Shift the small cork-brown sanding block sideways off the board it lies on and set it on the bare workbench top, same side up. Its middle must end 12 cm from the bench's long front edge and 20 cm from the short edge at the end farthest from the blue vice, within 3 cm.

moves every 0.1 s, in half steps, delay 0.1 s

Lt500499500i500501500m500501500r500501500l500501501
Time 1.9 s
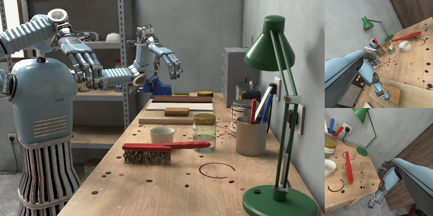C514 R437537496500600500561500420108t516523626i525655627m507655627r489656622l472656603e349519497 L496548604500600500439500580108t516477626i525345627m507345627r489344622l472344603e458558680

L505510503500504500500t500498500r500505500l500503502
L515524508500512500500t500492502i500506502m500504501
L522536511500520500500t500497501i500502501m500501501l500501501
L522540513500528500500t500491502i500507502m500504501
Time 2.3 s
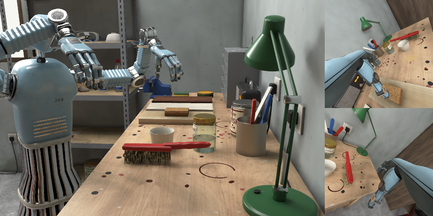C514 R437537496500600500561500420108t516523626i525655627m507655627r489656622l472656603e349519497 L499551605500600500445500583108t516472627i525348628m507347628r489349622l472347605e458560680

R498498500 L522538513500534500500t500501499i500501499m500502499
L522538511500536500500
L520540509500536500500
L520542511500536498500
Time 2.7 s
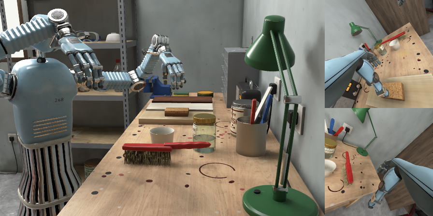C514 R437537496500600500561500420108t516523626i525655627m507655627r489656622l472656603e349519497 L504560607500600500468500595105t516472627i525350628m506350627r489349622l472347605e457566680

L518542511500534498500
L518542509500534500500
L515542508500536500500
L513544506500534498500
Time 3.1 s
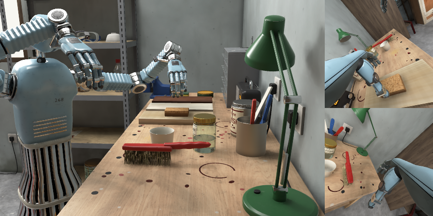C514 R437537496500600500561500420108t516523626i525655627m507655627r489656622l472656603e349519497 L508570609500600500495500600106t516473627i525350628m506350627r489349622l472347605e459568677

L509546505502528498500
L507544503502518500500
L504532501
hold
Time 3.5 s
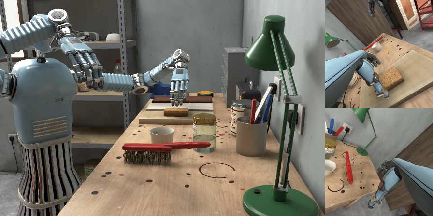C514 R437537496500600500561500420108t516523626i525655627m507655627r489656622l472656603e349519497 L510580610500600500513500599106t516473627i525350628m506350627r489349622l472347605e462570674

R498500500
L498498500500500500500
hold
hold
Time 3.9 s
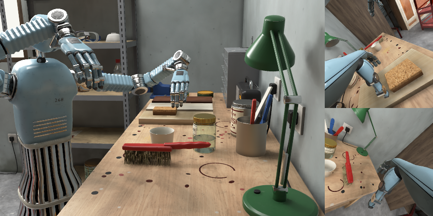C514 R437537496500600500561500420108t516523626i525655627m507655627r489656622l472656603e349519497 L510581610500600500513500599106t516473627i525350628m506350627r489349622l472347605e461570674

hold
hold
L479498509
L459500521e474518526
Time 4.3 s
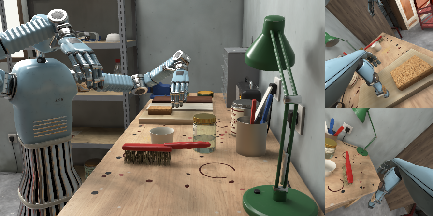C514 R437537496500600500561500420108t516523626i525655627m507655627r489656622l472656603e349519497 L510580610500600500513500599106t516473627i525350628m506350627r489349622l472347605e461571674

L436502532500502500500e459528537
L423502537500504500500e453534538
L432504531e455520537
L451504522e463502534
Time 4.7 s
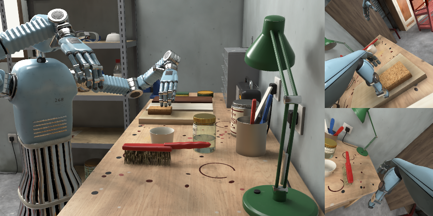C514 R437537496500600500561500420108t516523626i525655627m507655627r489656622l472656603e349519497 L496581617501600500514500599106t516473627i525350628m506350627r489349622l472347605e453576681

L474502512500502502500e479494522
hold
hold
hold
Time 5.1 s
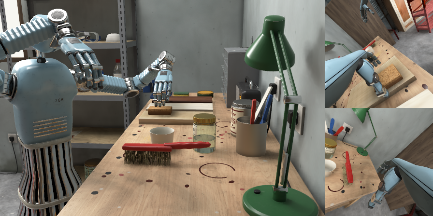C514 R437537496500600500561500420108t516523626i525655627m507655627r489656622l472656603e349519497 L491581620501600500515500599106t516473627i525350628m506350627r489349622l472347605e448577686

L500514500t500497500i500504499m500505500r500505500l500503501
L500528498t500497501l500504501
L500532498t500497502i500505500m500505500r500505500l500505500
L500530500t500494500i500506500m500505500r500505500l500504499
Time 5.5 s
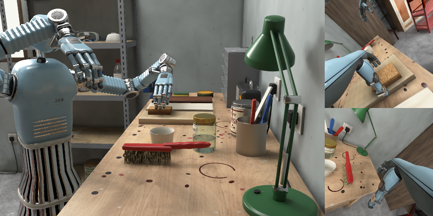C514 R437537496500600500561500420108t516523626i525655627m507655627r489656622l472656603e349519497 L491586619500600500515500599100t516470627i525354627m506354627r489353622l473351607e447578686

L500526500t500494499i500506500m500505500r500505500l500504499
L500524500i500505500m500505500r500505500l500504500
L500514500t500497498i500506500m500505500r500505500l500505500
L498504500t500496499i500506500m500505500r500505500l500505500
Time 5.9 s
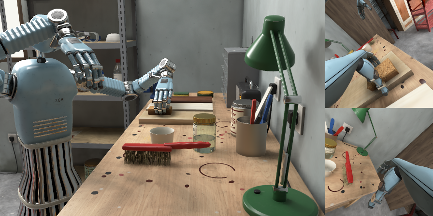C514 R437537496500600500561500420108t516523626i525655627m507655627r489656622l472656603e349519497 L491591619500600500515500599089t516466627i525361627m506360627r489360622l473357606e445582686

Li500506500m500505500r500505500l500504500
Lt500495500i500506500m500505500r500505500l499505500
Lt500495500i500506500m500505500r500505500l499505500
Lt500495500i500506500m500505500r500505500l500504500
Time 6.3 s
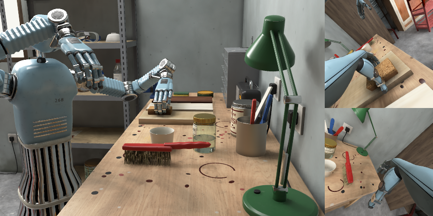C514 R437537496500600500561500420108t516523626i525655627m507655627r489656622l472656603e349519497 L491591619500600500515500599076t516460627i525369627m506367627r489366622l473364606e445582686

Lt499500500i500501500m500505500r500505500l500505500
Lt500501500m500505501r500505500l500505500
Lt500496501i500504501m500501501r500501500l500505500
Lt500486501i500509501m500502500r500502500
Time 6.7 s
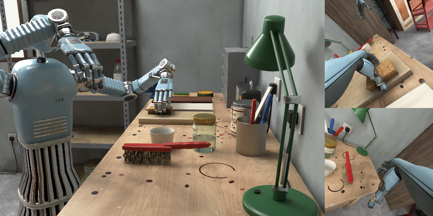C514 R437537496500600500561500420108t516523626i525655627m507655627r489656622l472656603e349519497 L491591619500600500515500599071t516459627i525371627m506372627r489372622l472371606e445582686

Lt500479501i499513500m500505499r500503500
Lt500480500i499514499m500507499
L500498500t501481500i499516499m500508499l500502500
L500484498
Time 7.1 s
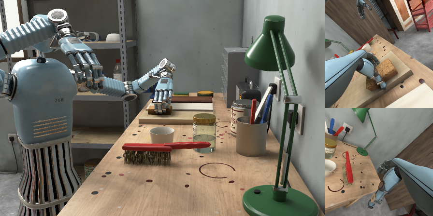C514 R437537496500600500561500420108t516523626i525655627m507655627r489656622l472656603e349519497 L491591619500600500515500599064t516452629i525371627m506371627r489371622l473372606e445582686

L499466496
L498446490t500484499r500505500
L497436482
L497446478
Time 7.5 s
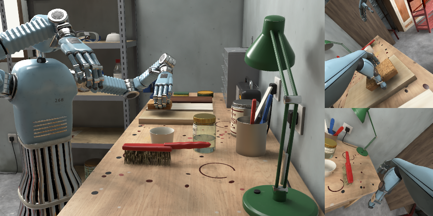C514 R437537496500600500561500420108t516523626i525655627m507655627r489656622l472656603e349519497 L491583618500600500515500599064t516452629i525371627m506371627r489371622l473374606e448578685

L495464481
L496480488
hold
hold
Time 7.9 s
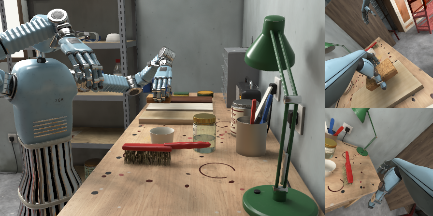C514 R437537496500600500561500420108t516523626i525655627m507655627r489656622l472656603e349519497 L490576614500600500515500599065t516452628i525371627m506371627r489371622l473374606e451574684

L500500500
hold
Le503508493
Le508520485
Le511528478
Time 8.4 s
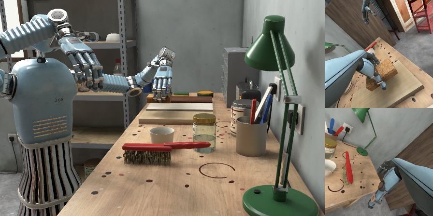C514 R437537496500600500561500420108t516523626i525655627m507655627r489656622l472656603e349519497 L491576614500600500515500599065t516452628i525371627m506371627r489371622l473374606e452574683

L498496486
L495488466e511488494
L489484441e517472493
L485480417e525474482
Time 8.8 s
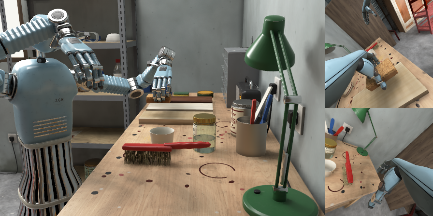C514 R437537496500600500561500420108t516523626i525655627m507655627r489656622l472656603e349519497 L490574609500600500515500599065t516452628i525371627m506371627r489371622l473374606e454576680

L484480401e534468472
L485486395e537474464
L483492393e536474460
L483496393
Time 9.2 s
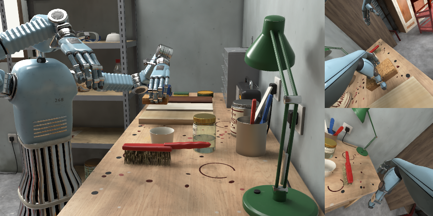C514 R437537496500600500561500420108t516523626i525655627m507655627r489656622l472656603e349519497 L487571588500600501515499599065t516452628i525371627m506371627r489371622l473374606e461569674

L483498393
L483498391
L483498393496498501500
L484498397
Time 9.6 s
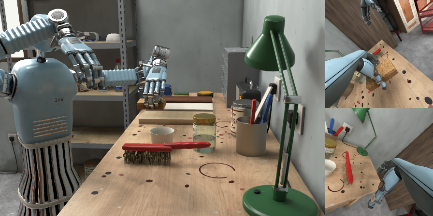C514 R437537496500600500561500420108t516523626i525655627m507655627r489656622l472656603e349519497 L483571564500600502515498599065t516452628i525371627m506371627r489371622l473374606e469558665

L486498397
L485498395
L485498391496498499500
L482498389
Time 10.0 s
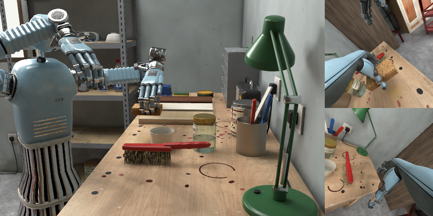C514 R437537496500600500561500420108t516523626i525655627m507655627r489656622l472656603e349519497 L480571542499600501515499599065t516452628i525371627m506371627r489371622l473374606e476552649

L480498390
L481498392
L483498391
L483498391
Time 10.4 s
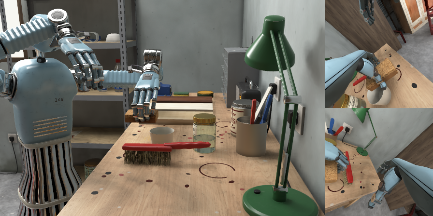C514 R437537496500600500561500420108t516523626i525655627m507655627r489656622l472656603e349519497 L476571518499600501514499599065t516452628i525371627m506371627r489371622l473374606e480557624

L483500391
L483500393498498498500
L483498393
L483498391
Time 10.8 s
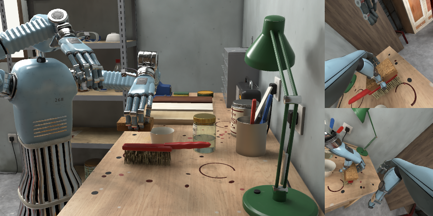C514 R437537496500600500561500420108t516523626i525655627m507655627r489656622l472656603e349519497 L473571495499600501513499599065t516452628i525371627m506371627r489371622l473374606e477557601

L481502392
L481506394
L484524401
L486550413
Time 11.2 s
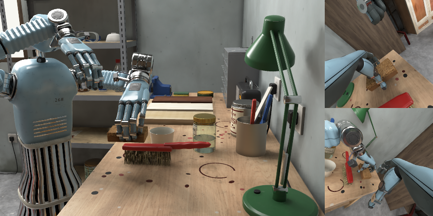C514 R437537496500600500561500420108t516523626i525655627m507655627r489656622l472656603e349519497 L469572472499600501513499599065t516452628i525371627m506371627r489371622l473374606e467553579

L490574437
L494590464
L498586486
L499566496
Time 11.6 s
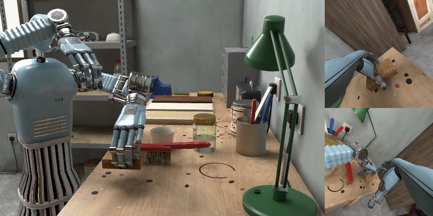C514 R437537496500600500561500420108t516523626i525655627m507655627r489656622l472656603e349519497 L467589460500600501513499599065t516452628i525371627m506371627r489371622l473374606e457556567

L498544500
L498532500
L498520500
L500508500
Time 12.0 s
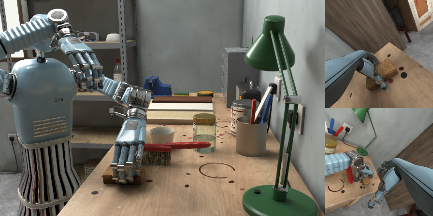C514 R437537496500600500561500420108t516523626i525655627m507655627r489656622l472656603e349519497 L467598460500600500513500599065t516452628i525371627m506371627r489371622l473374606e457563568

L500504502
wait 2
L500502502t500492500i499509500m500504500r500502500
Lt499500500i500500501m500501500r500500501
Lt500502500i500498500m500498500r500498500l500498500
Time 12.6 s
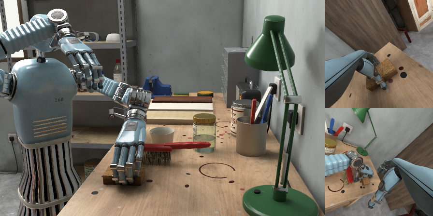C514 R437537496500600500561500420108t516523626i525655627m507655627r489656622l472656603e349519497 L467598460500600499513501599065t516452628i525371627m506370627r489370622l473374606e457564568

Lt500504500i500496500m500496500r500496500l500497500
Lt500510499i500489500m500489500r500491499l500486500
L500498500t500516500i500482500m500483500r500483500l499473497
L498484500t500513498i500488499m500488499r500487500l500480498
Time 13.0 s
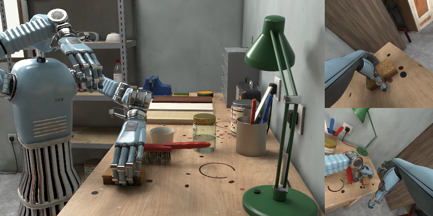C514 R437537496500600500561500420108t516523626i525655627m507655627r489656622l472656603e349519497 L467599460500600500513500599077t516458628i525364628m506364628r489365622l473368607e457564568

L498466500t500506498i500495499m500495499l501495501
L500446502t500502499l501502502
L504428501l500501501
L513416504
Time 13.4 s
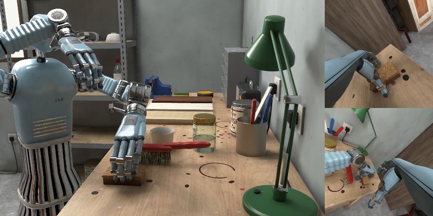C514 R437537496500600500561500420108t516523626i525655627m507655627r489656622l472656603e349519497 L467592460500600500513500599101t516470628i525352627m506353627r489352622l473350606e457560568

L519414507
L522432509t500500499
L519454507t500499499
L513478504
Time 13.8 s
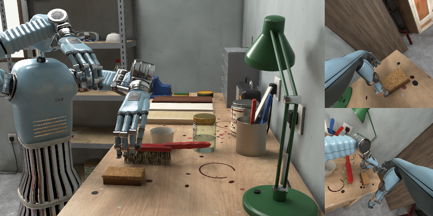C514 R437537496500600500561500420108t516523626i525655627m507655627r489656622l472656603e349519497 L471575461500600500513500599101t516470627i525352627m506353627r489352622l473349606e456549566

hold
hold
hold
hold
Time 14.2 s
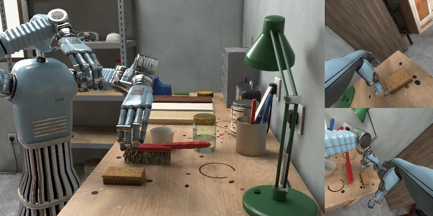C514 R437537496500600500561500420108t516523626i525655627m507655627r489656622l472656603e349519497 L473572462500600500513500599100t516469626i525352627m506353627r489352622l473349606e455547565

hold
hold
hold
hold
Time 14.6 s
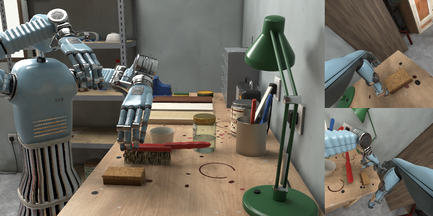C514 R437537496500600500561500420108t516523626i525655627m507655627r489656622l472656603e349519497 L472572461500600500513500599100t516469626i525352627m506353627r489352622l473349606e455547565

hold
hold
hold
hold
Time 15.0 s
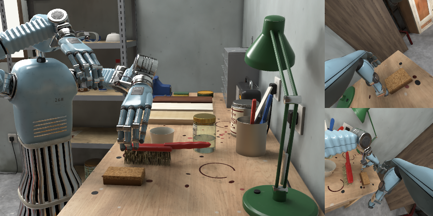C514 R437537496500600500561500420108t516523626i525655627m507655627r489656622l472656603e349519497 L472572461500600500513500599100t516469626i525352627m506353627r489352622l473349606e455547565

done
